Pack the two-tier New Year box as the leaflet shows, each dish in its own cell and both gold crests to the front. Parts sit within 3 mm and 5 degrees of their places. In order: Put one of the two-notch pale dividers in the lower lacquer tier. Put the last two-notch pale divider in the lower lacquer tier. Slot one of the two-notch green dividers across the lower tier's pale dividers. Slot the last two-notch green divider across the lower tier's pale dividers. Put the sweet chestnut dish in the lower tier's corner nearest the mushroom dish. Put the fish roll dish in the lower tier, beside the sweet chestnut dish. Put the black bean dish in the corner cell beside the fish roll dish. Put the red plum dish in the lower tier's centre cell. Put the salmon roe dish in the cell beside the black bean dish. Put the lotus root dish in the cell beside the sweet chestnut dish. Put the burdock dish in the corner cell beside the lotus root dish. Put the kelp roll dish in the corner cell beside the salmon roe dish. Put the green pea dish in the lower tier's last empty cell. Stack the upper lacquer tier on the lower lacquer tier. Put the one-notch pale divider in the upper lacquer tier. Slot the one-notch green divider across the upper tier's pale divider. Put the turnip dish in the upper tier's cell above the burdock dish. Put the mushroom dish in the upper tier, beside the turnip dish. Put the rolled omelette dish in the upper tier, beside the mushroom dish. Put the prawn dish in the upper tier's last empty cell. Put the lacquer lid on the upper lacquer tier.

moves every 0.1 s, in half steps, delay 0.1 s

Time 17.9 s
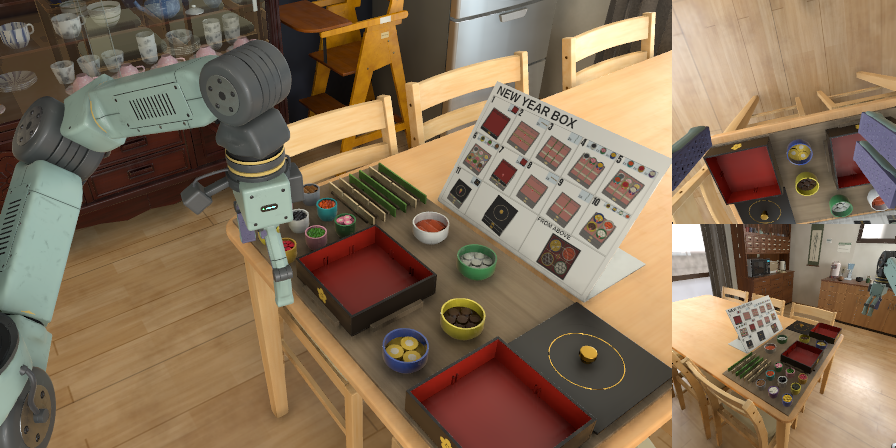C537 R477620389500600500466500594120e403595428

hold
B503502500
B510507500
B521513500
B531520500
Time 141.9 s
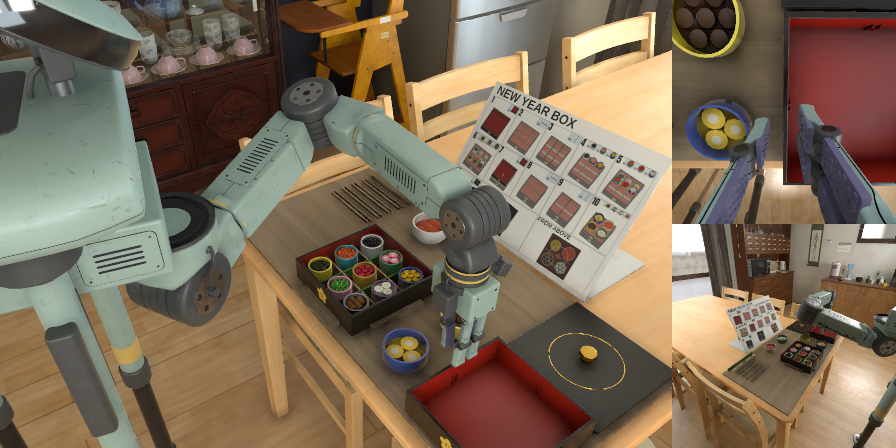C537 R542677407499600500555500417025e487612479

hold
hold
R500504500
R500512500
R500526500
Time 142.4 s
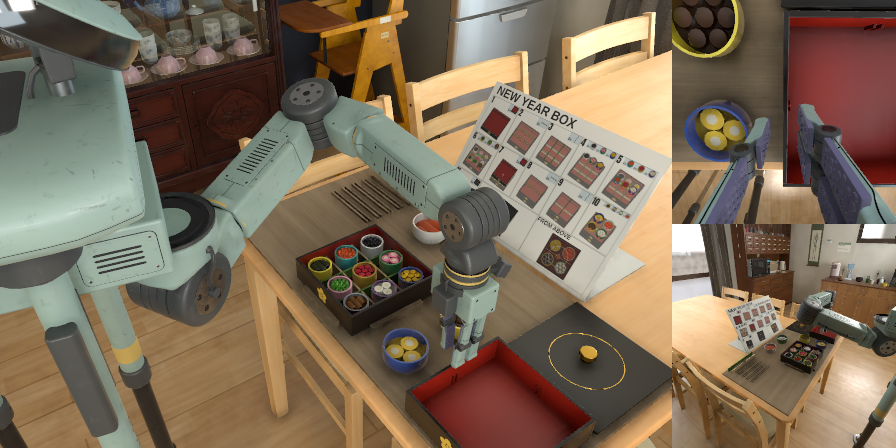C537 R542678407500600500555500417025e488613479

R501538498
R501546498
R501546498501500498500
R500532500
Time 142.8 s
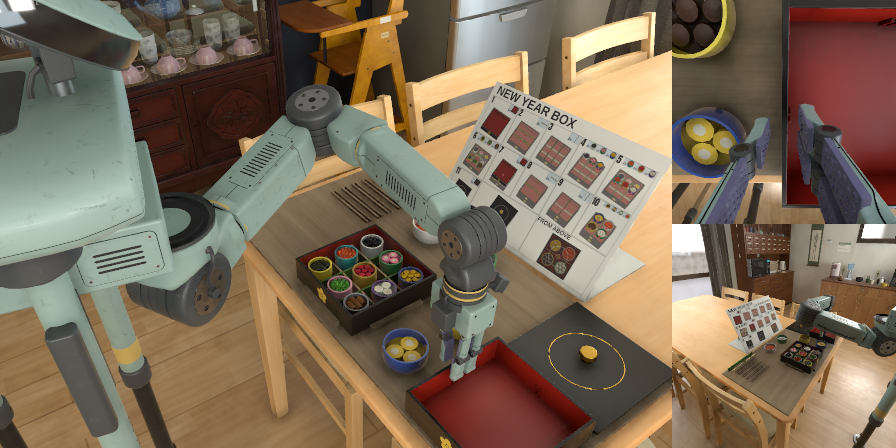C537 R542687406500600500555500417025e489616479

R500516500500500500475
R500506500
R500504500
hold
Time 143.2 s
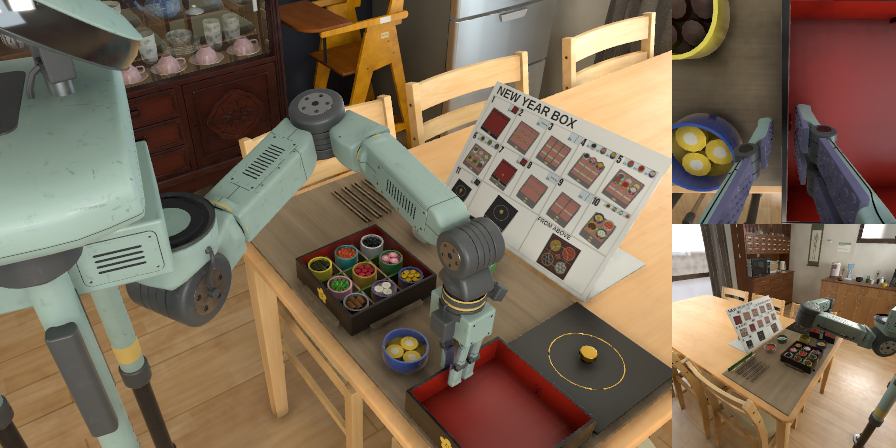C537 R542689406500600500555500417016e489617479

hold
hold
hold
hold
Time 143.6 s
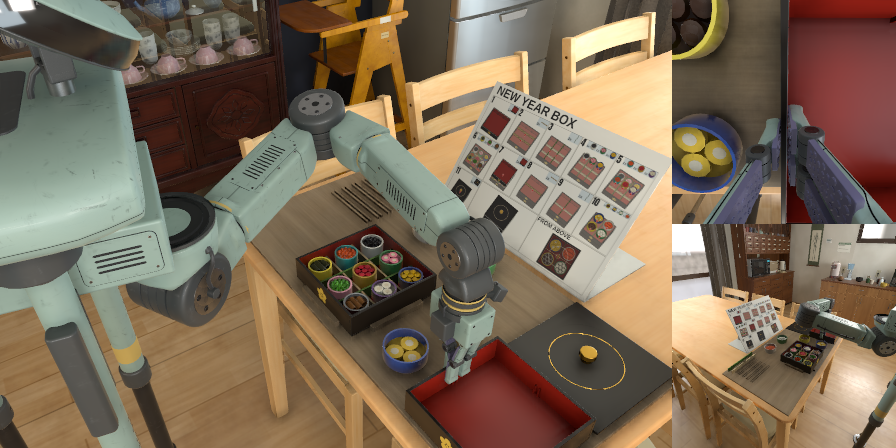C537 R542689406500600500555500417005e490618479

R500496500
R500488500
R500472500
R500458500
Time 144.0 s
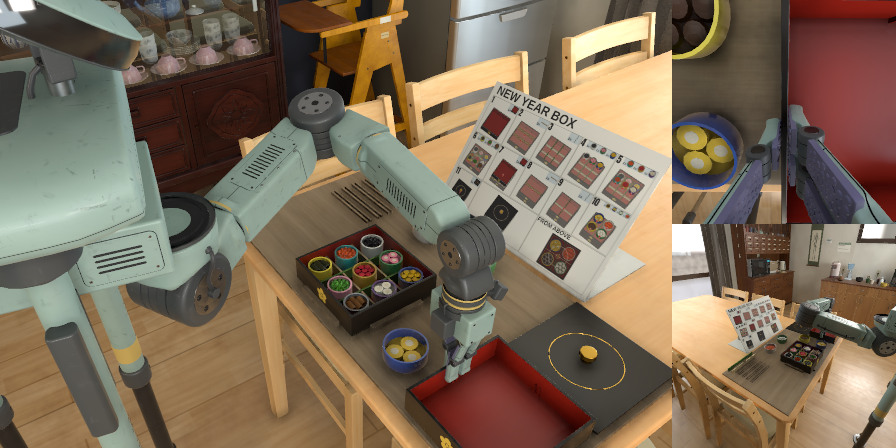C537 R542688407500600500555500417004e489617479

R500450500
R500450500
R500464500
R501480498
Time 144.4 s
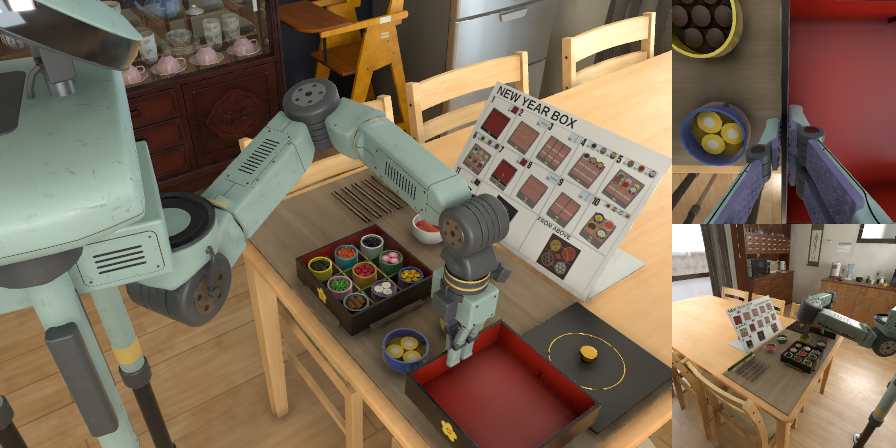C537 R542678406500600500555501417004e488613478

R500492500
hold
hold
hold
R498490506
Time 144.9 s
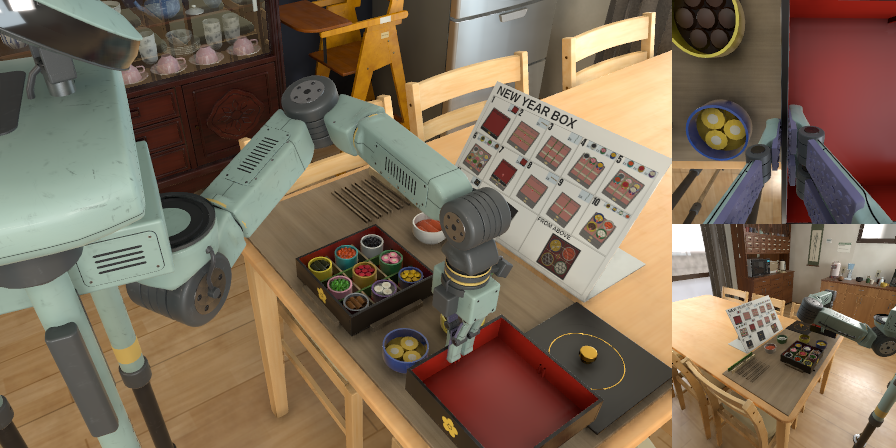C537 R542677406500600501555501417004e488611478

R492480514
R481472533
R468474553497500498500
R456482577e414512546
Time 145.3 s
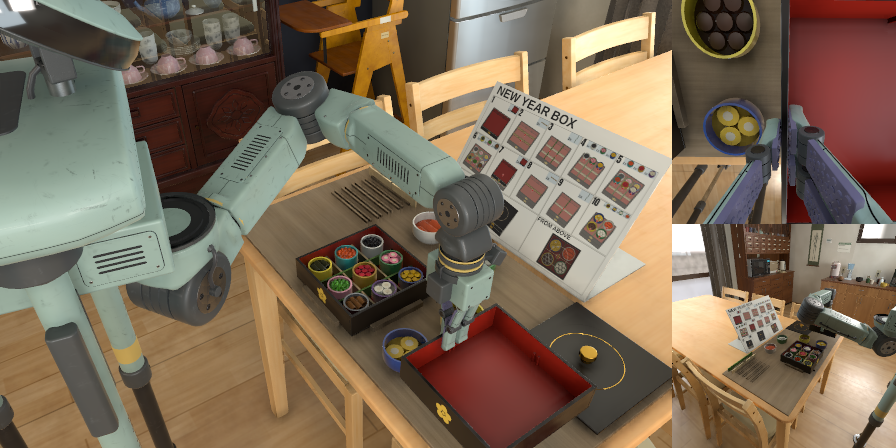C537 R539673411500600500555500417004e484610480

R445492591e401520546
R443498597e391522543
R442500599e387522535
R442500599e387528528
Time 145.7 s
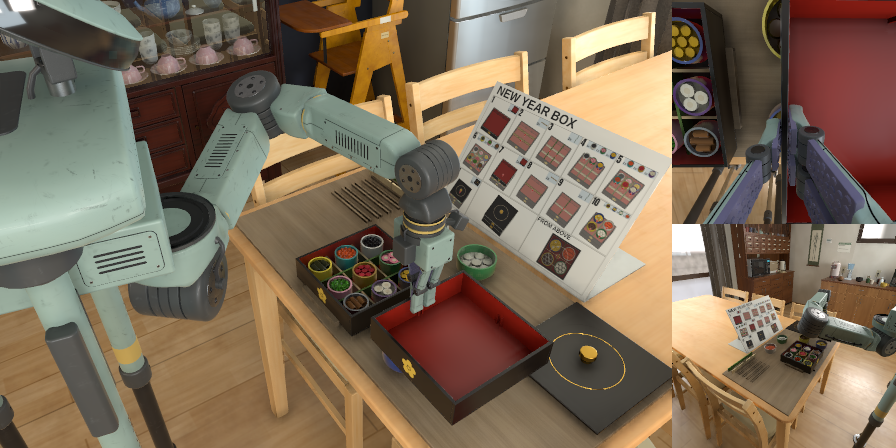C537 R528671430501600499555499417004e463613490

R443500597498500499500e387528518
R440498600e386528510
R441498596
R442500599
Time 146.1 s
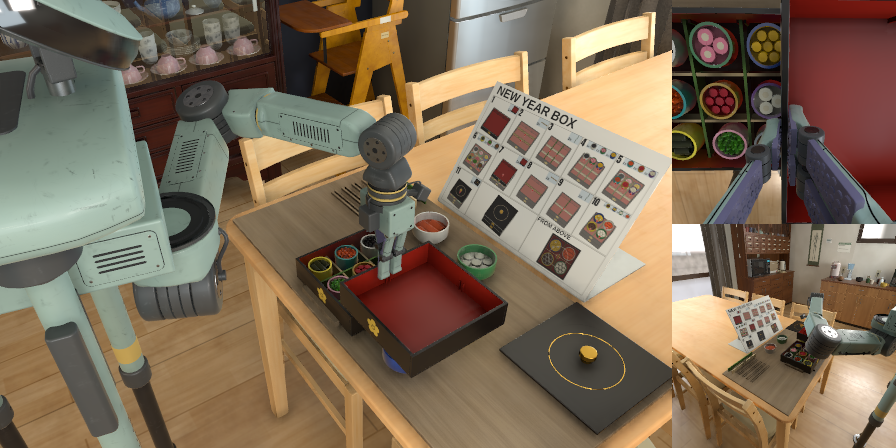C537 R514671454501600499555498417004e433621494

R443500597
R442498599498500499500
R443498597
R447498588
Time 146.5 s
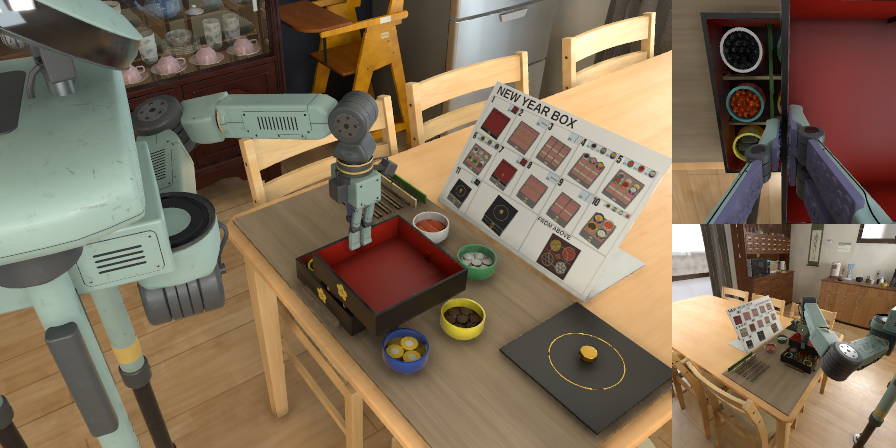C537 R503671472502600498555497416004e417625492

R459500572e445484477
R471502549e463474480
R484504528
R494510511
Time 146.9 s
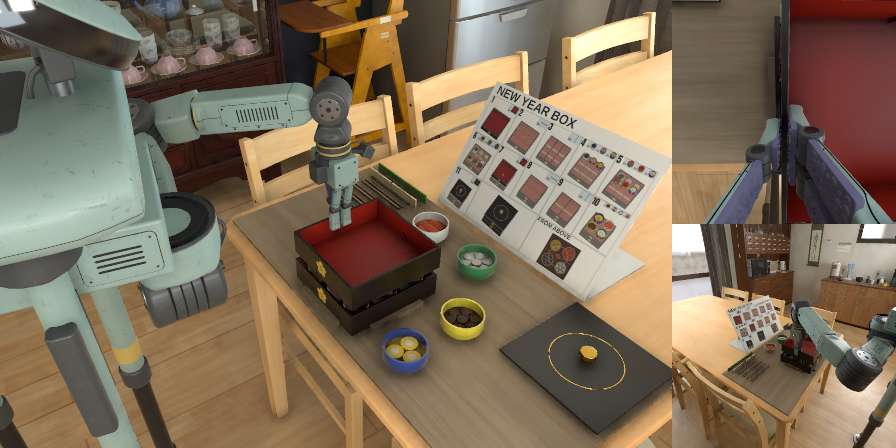C537 R495672485501600498555498417004e405624488

R500512503
R501508498
hold
hold
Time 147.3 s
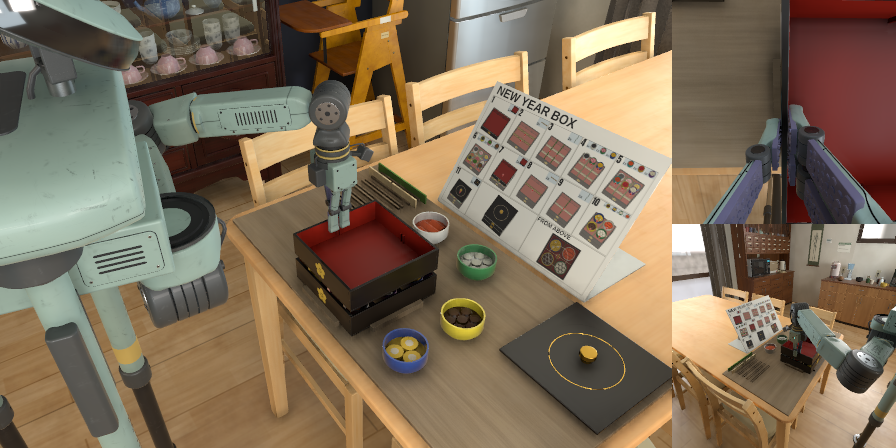C537 R495674486501600498555498417004e404625488

hold
R500500500
R500504500
R500508500
R501510498
R500510500
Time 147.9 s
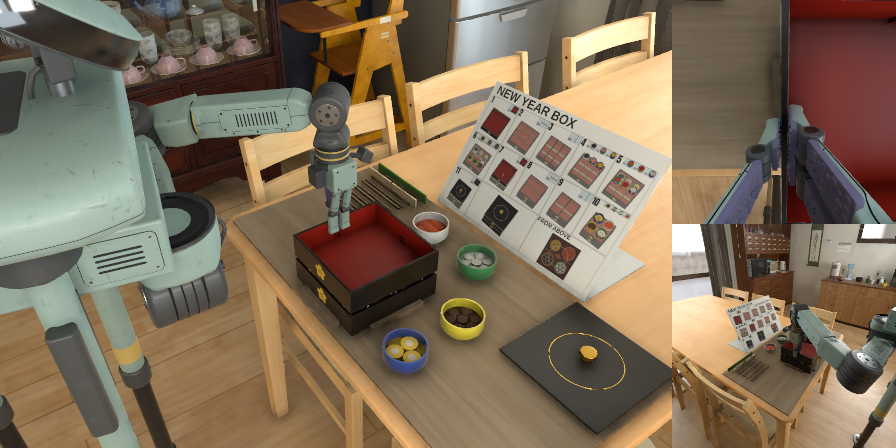C537 R495675486501600498555498417004e404625488

R500508500
R500506500
hold
hold
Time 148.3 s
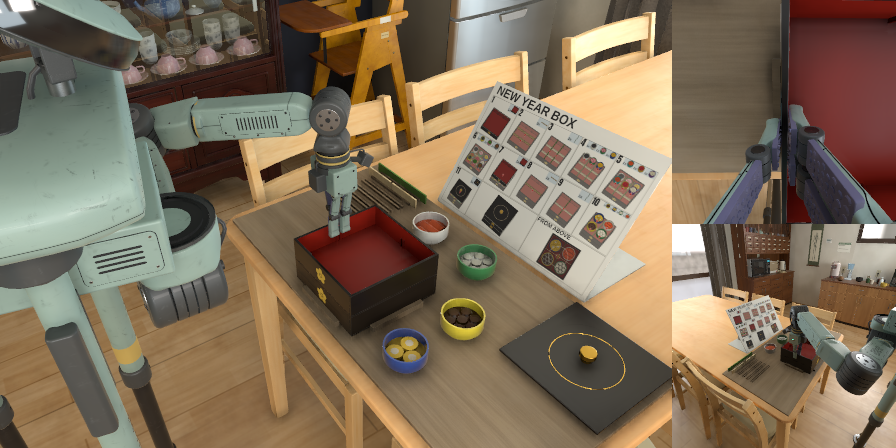C537 R495677486501600498555498417004e404626488

R500500500498500499500
hold
R500502500500500500512
hold
hold
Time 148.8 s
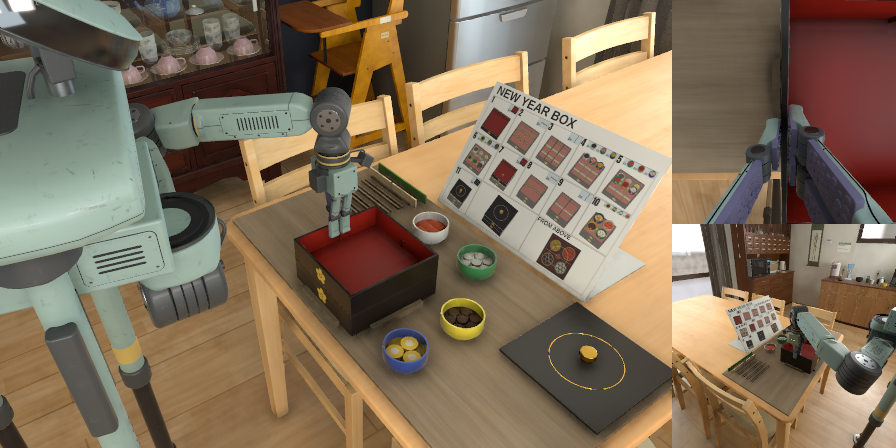C537 R495677486501600498555498417006e404626488

hold
hold
hold
R500492500
R500480500
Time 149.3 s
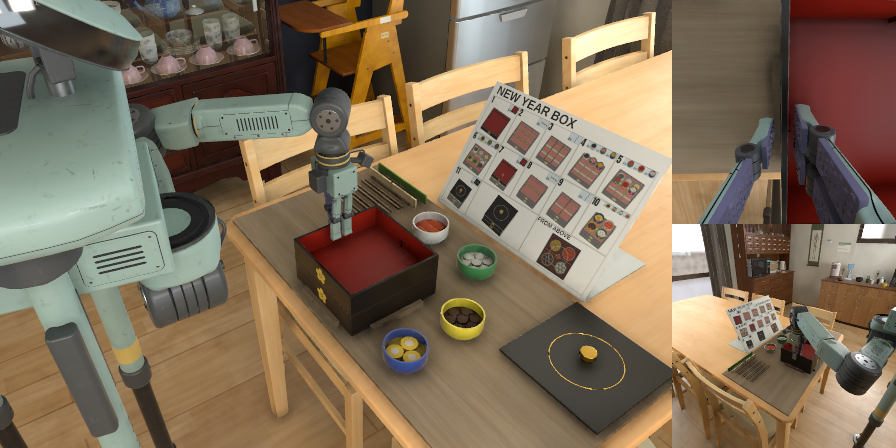C537 R495677486501600498555498417018e404626488

R500462500
R502442501500498500500
R506444512500490500500
R515466531500480500500
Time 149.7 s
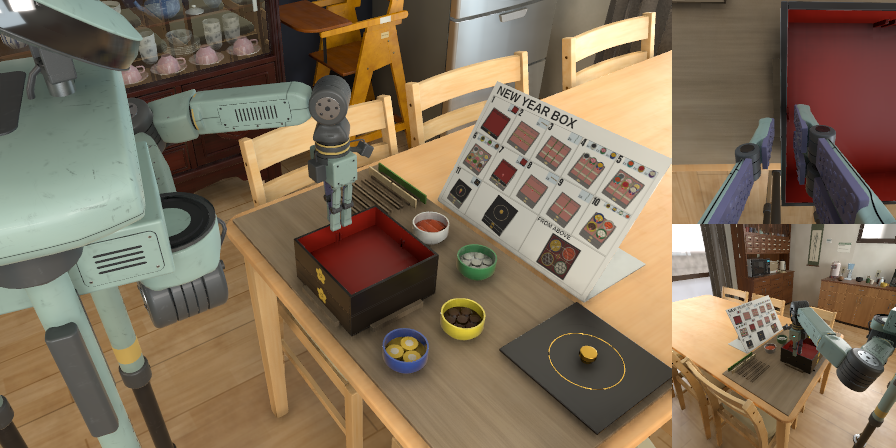C537 R495669486501600498555498417018e405622487

R528486556499462502500
R542496581499442502500
R550500600500430503500
R555502611502424501500
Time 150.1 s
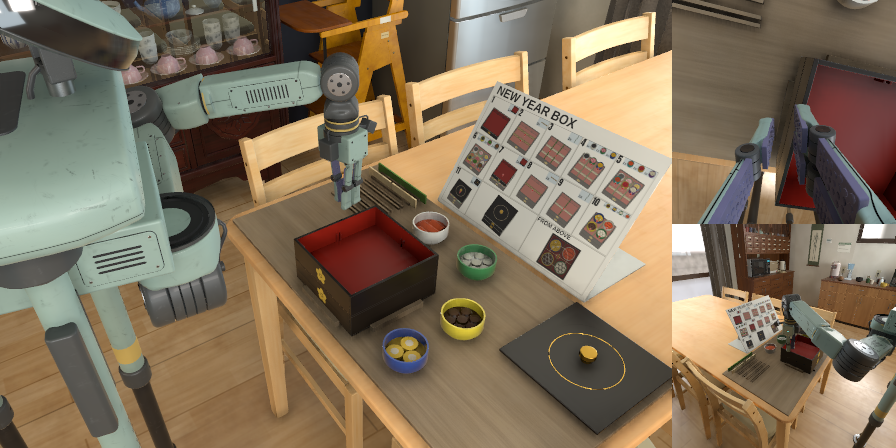C537 R501665497501600498576497435018e411618489

R557500617503420502500
R556500616503418502500
R558500616504418501500
R558502616504418501500
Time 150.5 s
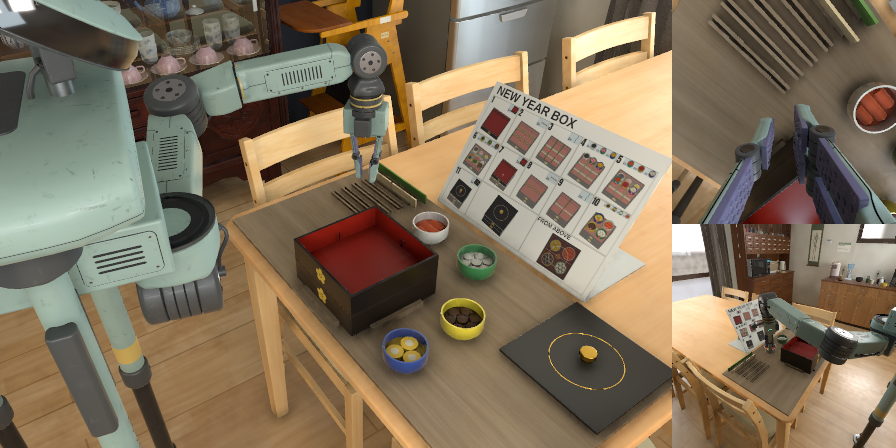C537 R512665521500600498599500486018e428615492

R555502611504424501500
R549502599504432501500
R539502579504444501500
R526504549503464500500
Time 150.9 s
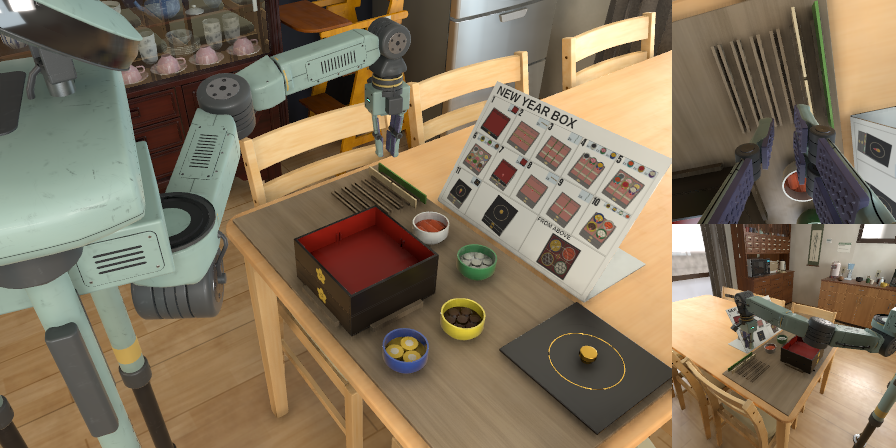C537 R524665544500600498592501540018e451616493

R514508528504482498500
R505514514
R500516503503498500500
hold
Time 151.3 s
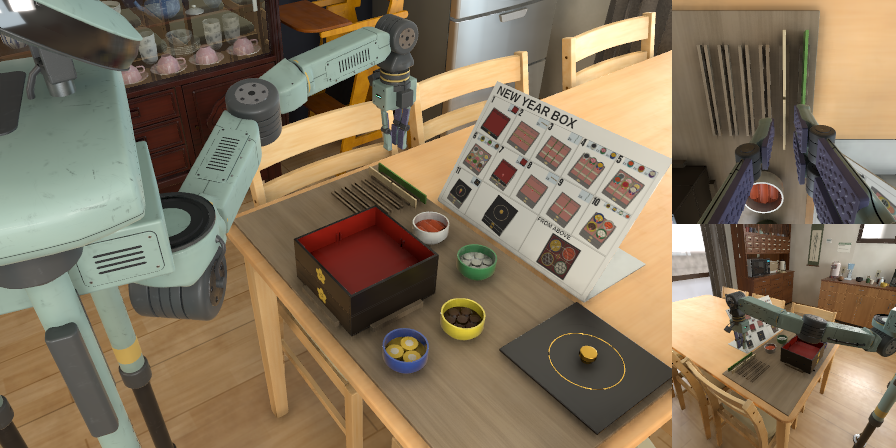C537 R527667551500600500583500555018e459618492

R500502500
hold
hold
R500506500
R500516500
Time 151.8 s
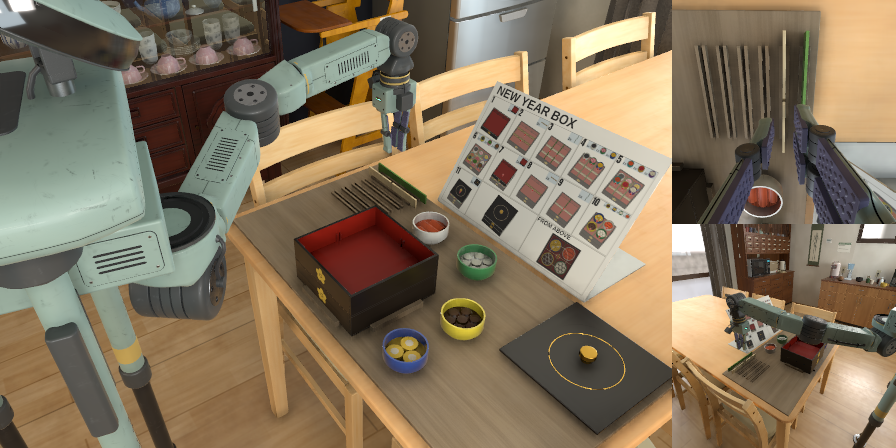C537 R527667551500600500583500555018e459618492

R500538500
R500558500
R499572502
R499578502
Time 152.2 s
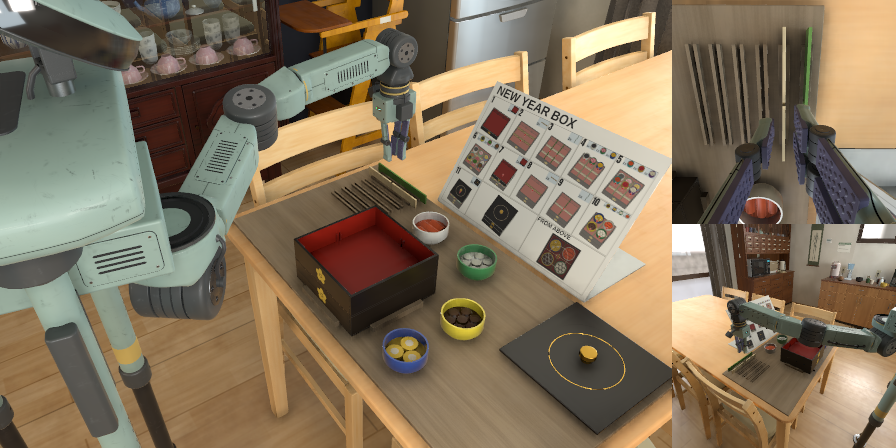C537 R527675550500600500583500555018e458621493

R500576500
R501568498
R502544501
R500524500500500500482
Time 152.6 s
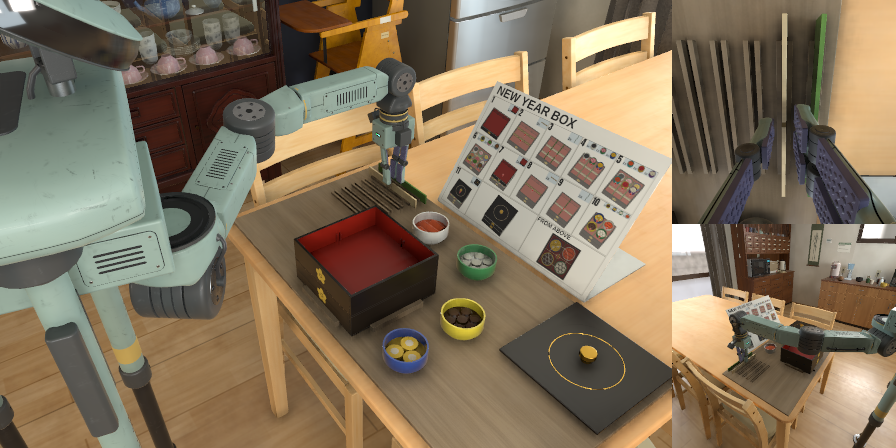C537 R527691550500600500583500555018e456629495

R500510500
hold
hold
R500500500
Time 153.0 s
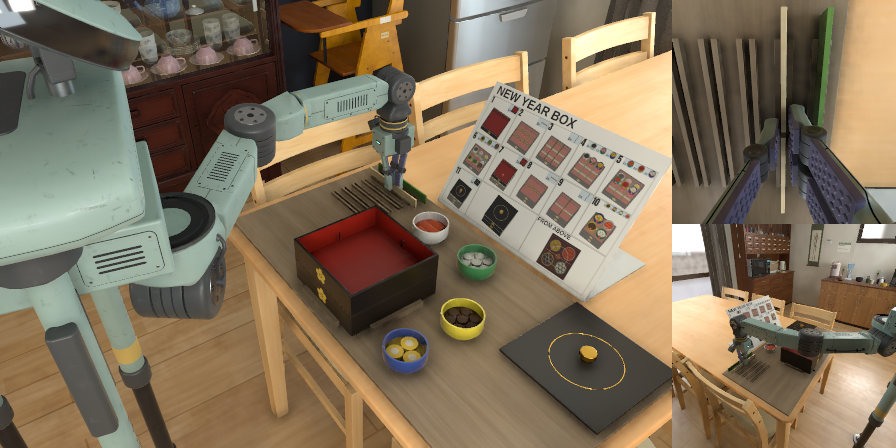C537 R527694551500600500583500555004e456630495

hold
hold
R500488500
R500472500
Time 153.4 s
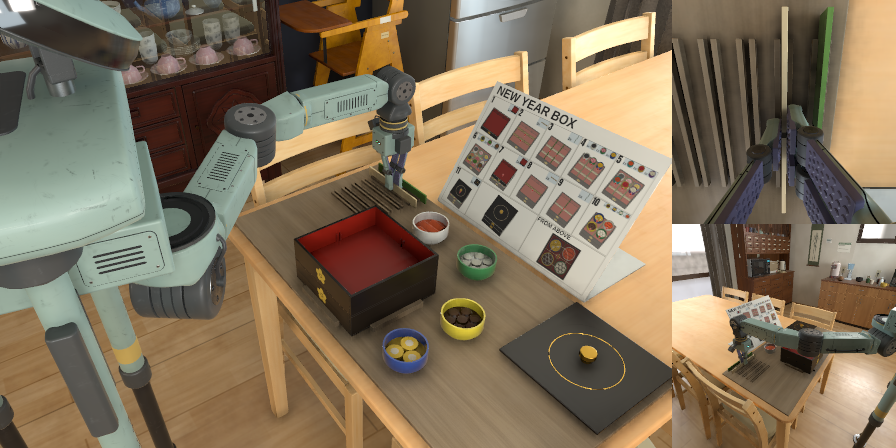C537 R527694551500600500583500555003e456630495

R500442500
R500420500
R500402497
R500402493
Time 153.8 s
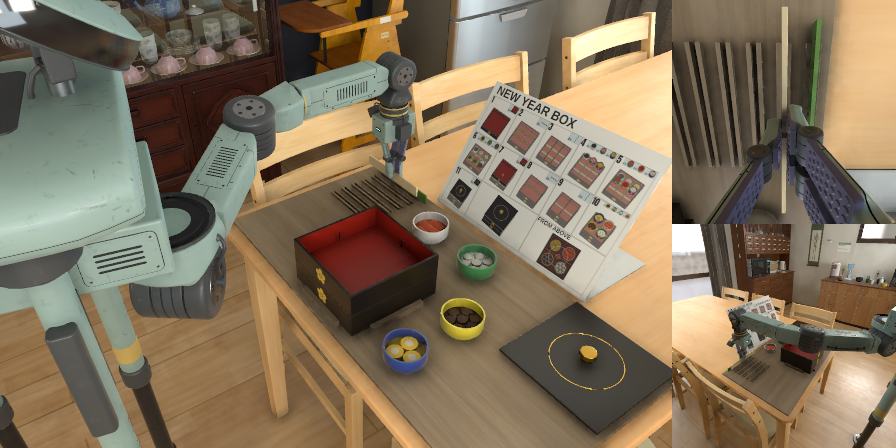C537 R527683551500600500583500555003e457625494

R496418479500502500500
R489440457500504500500
R482466427500506500500e435474504
R477486400499508502500e416484502
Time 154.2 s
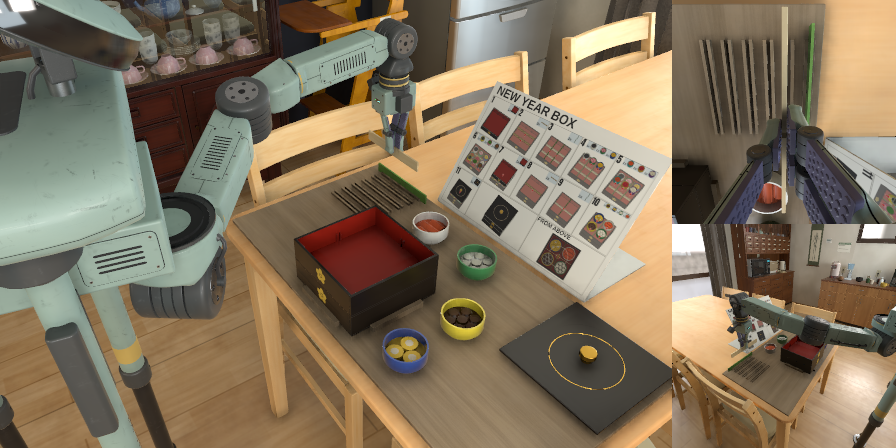C537 R526666546500600500584500554003e454616493

R473500383497510500500
R472502377497512500500
R471500371497512500500
R471500374497512500500
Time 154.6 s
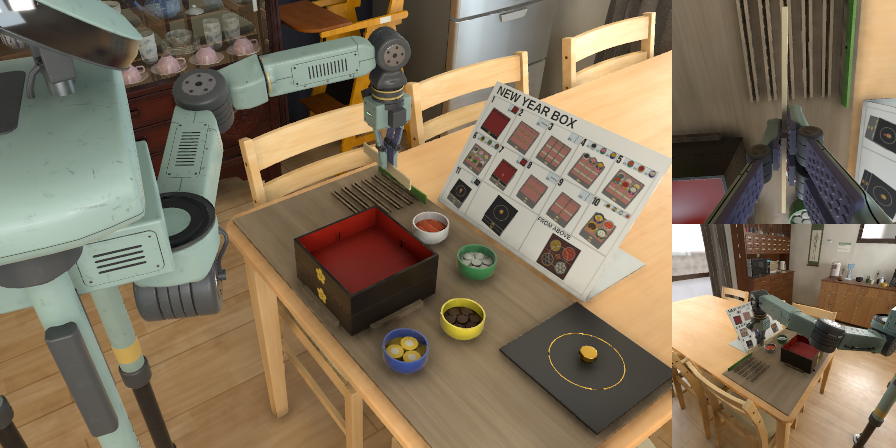C537 R521664523500600501588499548003e436612492

R471502374496512502500
R471502374496510502500
R471500371497510500500
R471500374497510500500
